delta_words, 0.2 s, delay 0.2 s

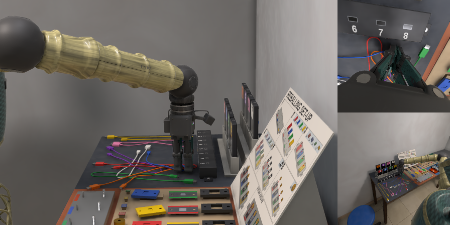R 27 497 1456, 0 100 1, -20 1 -98, 1. Base. Camera 521, -1 23 97, 100 3 0

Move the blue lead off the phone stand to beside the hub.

R right 1 open 18 B500500500
